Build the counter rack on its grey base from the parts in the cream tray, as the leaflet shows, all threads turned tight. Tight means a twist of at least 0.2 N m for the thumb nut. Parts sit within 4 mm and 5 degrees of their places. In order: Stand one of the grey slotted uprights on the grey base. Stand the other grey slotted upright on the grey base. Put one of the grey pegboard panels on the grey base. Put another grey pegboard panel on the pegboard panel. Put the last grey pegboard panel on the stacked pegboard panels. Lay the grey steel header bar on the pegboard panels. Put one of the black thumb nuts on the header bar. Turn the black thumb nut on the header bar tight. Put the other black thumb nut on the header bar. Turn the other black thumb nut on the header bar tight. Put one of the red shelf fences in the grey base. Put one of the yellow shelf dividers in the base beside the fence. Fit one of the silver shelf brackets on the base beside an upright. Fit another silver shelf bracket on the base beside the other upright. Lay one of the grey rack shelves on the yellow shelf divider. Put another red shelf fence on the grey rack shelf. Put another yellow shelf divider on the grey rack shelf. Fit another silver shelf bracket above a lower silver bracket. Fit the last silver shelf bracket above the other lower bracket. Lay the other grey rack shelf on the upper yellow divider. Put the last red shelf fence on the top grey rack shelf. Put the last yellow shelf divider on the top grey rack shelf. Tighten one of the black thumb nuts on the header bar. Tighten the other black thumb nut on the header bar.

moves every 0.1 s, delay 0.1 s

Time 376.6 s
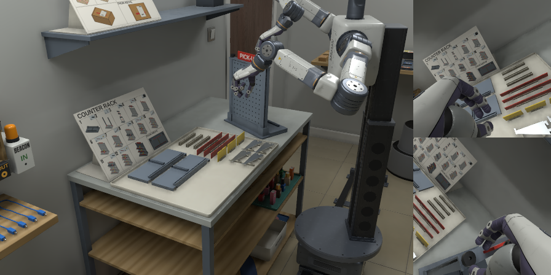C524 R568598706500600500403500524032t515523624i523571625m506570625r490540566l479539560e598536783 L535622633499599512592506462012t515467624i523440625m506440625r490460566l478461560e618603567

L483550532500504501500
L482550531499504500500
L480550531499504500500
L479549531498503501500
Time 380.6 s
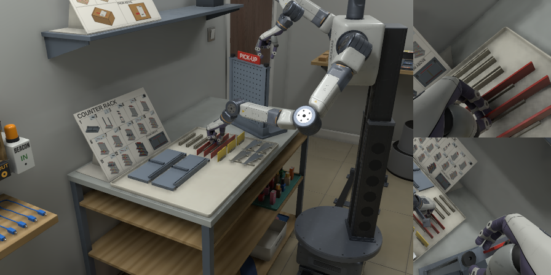C524 R568598706500600500403500524032t515523624i523571625m506570625r490540566l479539560e598536783 L510691674500600500587500451000t515459624i524446625m506446625r490460564l479461558e596641612

L500498500r500500497l501500497
L500496500r500500497
L500491500r500500497l500500498
L500487500r500500497l500500498
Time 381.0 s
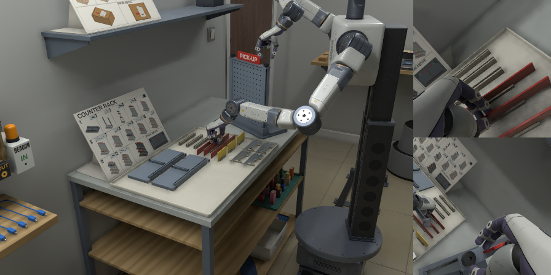C524 R568598706500600500403500524032t515523624i523571625m506570625r490540566l479539560e598536783 L510690674500600500587500451000t515459624i525447626m506447625r490460561l479461555e596641612

L500485500
L500489499r500499498l500499498
L500493500
hold
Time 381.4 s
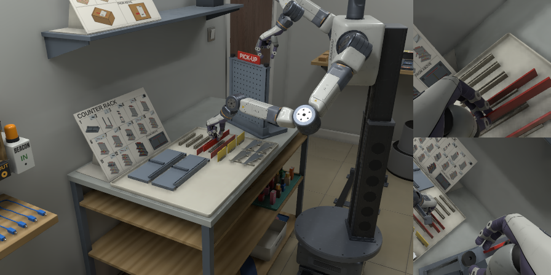C524 R568598706500600500403500524032t515523624i523571625m506570625r490540566l479539560e598536783 L510685673500600500587500451000t515459624i525447626m506446625r490460558l479460552e596640611

L500499500r499499499l500499499
hold
hold
Lt503481492r500499499l501501502
hold
hold
Ll501501501
hold
Ll501501501
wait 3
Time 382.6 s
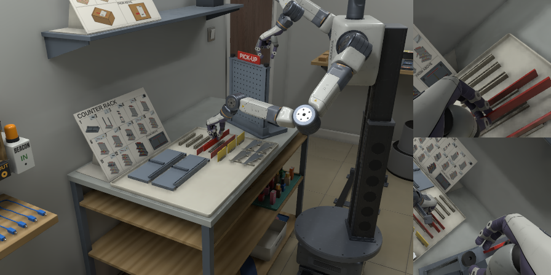C524 R568598706500600500403500524032t515523624i523571625m506570625r490540566l479539560e598536783 L510685673500600500587500451000t515459624i525447626m506446625r490458556l479461554e595640610

L503496498
L506490496501500499500
L512480493503500498500
L518472490504500497500
L523464487505500496500
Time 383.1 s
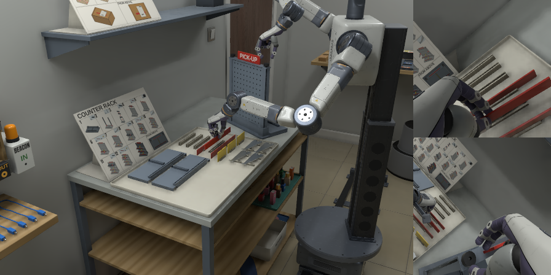C524 R568598706500600500403500524032t515523624i523571625m506570625r490540566l479539560e598536783 L512681672501600502587500451000t515459624i525447626m506446625r490458556l479461554e596639608

L527459485506499495500
L529457483506499495500
L530459482506499494500
L531459481507499494500
